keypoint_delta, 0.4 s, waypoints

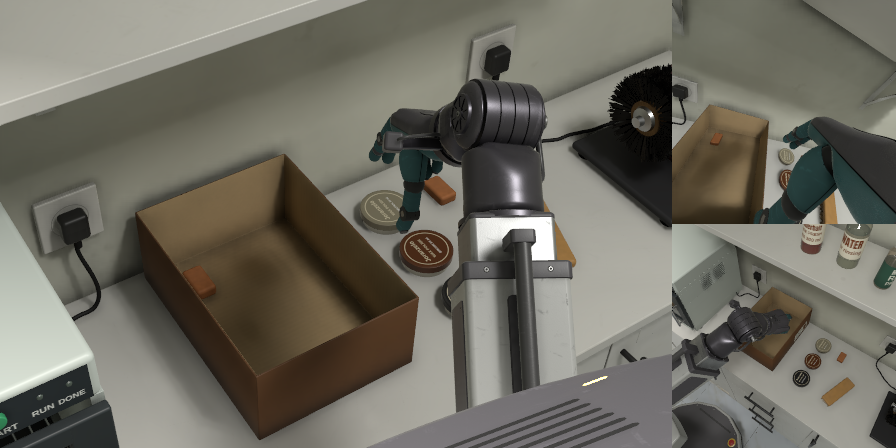R 82 800 886, -24 97 1, -19 -5 98, 93, tips 15 -7 122, 24 101 120, 6 102 123, -8 32 78, -19 33 70. Camera 1096, 2 70 72, 100 -2 0

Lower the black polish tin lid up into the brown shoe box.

R603609559421483519500487521t500500500i500499500m500500500r500499500l501500501
